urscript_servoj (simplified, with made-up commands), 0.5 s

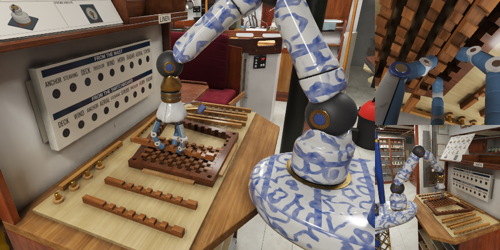R joints 28 27 41 113 -24 48 -65, 476 38 78, 1 0 -100, 0 100 0, 36, tips 0 -8 147, 29 18 147, -30 18 147. Torso joints 549. Base. Camera 143 677 487, 37 -83 -43, -92 -39 -2
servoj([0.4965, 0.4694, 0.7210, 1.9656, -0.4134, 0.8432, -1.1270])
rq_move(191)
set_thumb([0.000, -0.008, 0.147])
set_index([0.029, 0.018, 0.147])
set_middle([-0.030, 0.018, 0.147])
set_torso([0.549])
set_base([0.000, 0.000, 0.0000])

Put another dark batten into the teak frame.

servoj([0.7423, 0.4907, 0.6914, 1.9502, -0.4314, 0.8288, -1.3909])
rq_move(217)
set_thumb([0.000, 0.001, 0.142])
set_index([0.026, 0.011, 0.146])
set_middle([-0.027, 0.011, 0.146])
